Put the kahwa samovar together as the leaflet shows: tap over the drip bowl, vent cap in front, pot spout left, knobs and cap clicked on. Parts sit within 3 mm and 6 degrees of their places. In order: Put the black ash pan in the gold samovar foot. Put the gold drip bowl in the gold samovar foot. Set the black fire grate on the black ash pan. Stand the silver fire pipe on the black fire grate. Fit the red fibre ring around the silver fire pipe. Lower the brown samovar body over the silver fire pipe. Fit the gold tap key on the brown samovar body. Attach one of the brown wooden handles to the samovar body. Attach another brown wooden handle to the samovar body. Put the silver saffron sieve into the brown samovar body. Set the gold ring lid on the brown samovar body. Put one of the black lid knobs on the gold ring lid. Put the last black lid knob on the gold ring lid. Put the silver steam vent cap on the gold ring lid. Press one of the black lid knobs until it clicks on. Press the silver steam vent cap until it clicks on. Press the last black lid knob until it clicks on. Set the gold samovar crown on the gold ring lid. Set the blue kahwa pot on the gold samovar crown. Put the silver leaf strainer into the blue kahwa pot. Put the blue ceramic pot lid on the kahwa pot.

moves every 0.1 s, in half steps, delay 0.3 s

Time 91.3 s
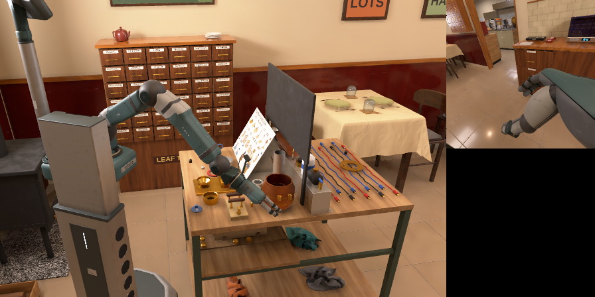C525 R545686519567570525534501406073t515503624i521590626m504590625e437594562

B500500559
B500500568
R500500500 B500500574
R500500502 B500500576
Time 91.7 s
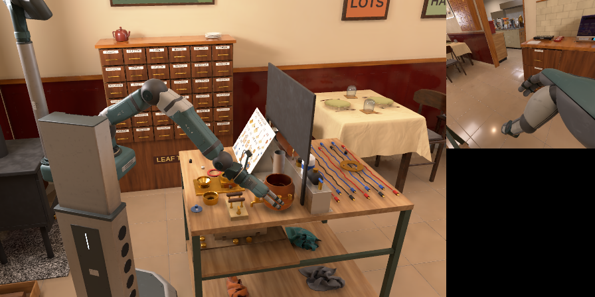C525 R549686533565570530542501409073t515503624i521590626m504590625e438594567

B500500575
B500500570
B500500561
R500500498 B500500549
